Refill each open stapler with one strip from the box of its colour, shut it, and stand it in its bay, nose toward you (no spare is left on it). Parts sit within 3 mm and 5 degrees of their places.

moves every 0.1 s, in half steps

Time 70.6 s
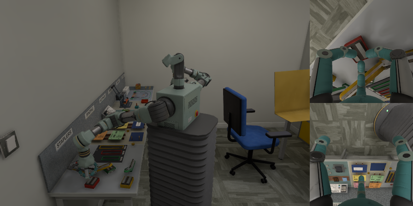C520 R544626652500600500448500414142t500418647i571541647m429541647e606598662 L403692474500600500403500523023t500519633i517490633m484490633e433632537

L502512498500502500500
hold
hold
hold
hold
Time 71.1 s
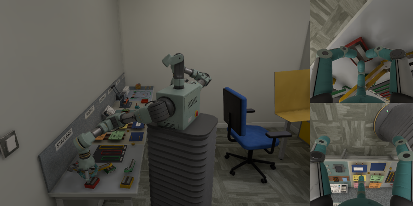C520 R544626652500600500448500414142t500418647i571541647m429541647e606598662 L403694474500600500403501524023t500519633i517490633m484490633e434634537

hold
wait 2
L504512498
L506524496
L506528496
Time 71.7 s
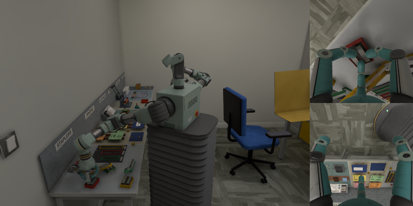C520 R544626652500600500448500414142t500418647i571541647m429541647e606598662 L404696474501600500403501524023t500519633i517490633m484490633e434635537

L502522496
hold
hold
hold
